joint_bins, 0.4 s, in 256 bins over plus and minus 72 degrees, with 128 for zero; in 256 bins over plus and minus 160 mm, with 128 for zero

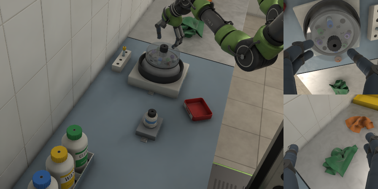R joints 58 -3 113 56 -70 57, 453 -607 359, 60 -59 -54, -72 -69 -4, 126, tips 0 -75 146, 12 74 147, -12 74 147. L joints -41 15 85 -15 -59 -153, 512 -133 218, 3 -7 -100, 95 -31 5, 65, tips 0 41 146, 12 -40 147, -12 -42 146. Torso joints 830. Base. Camera 295 1102 973, 18 -74 -65, -94 -32 11

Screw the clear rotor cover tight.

128 128 127 128 128 128 255 128 128 128 128 128 128 128 128 128 127 108 151 123 141 134 134 128 128 128 128 128 128 128 129 128 128 128 128 128
